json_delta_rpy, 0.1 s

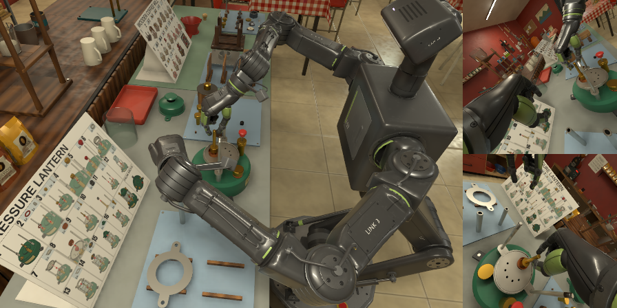R 492 2 195, 5 2 -100, 90 43 6, 4, tips 15 33 124, 16 62 126, 6 44 74, -10 40 65, -22 40 59. L 563 191 244, 14 -36 -92, -36 85 -39, 24, tips 15 -20 124, 15 -74 125, 7 -44 74, -10 -40 66, -21 -39 60. Base. Camera 408 705 808, 3 -71 -71, -99 -9 5

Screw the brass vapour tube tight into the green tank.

{"right": {"grip": 0.00, "index": {"index_x": 0.5, "index_y": -1.5, "index_z": 0.2}}, "left": {"grip": 0.24}}
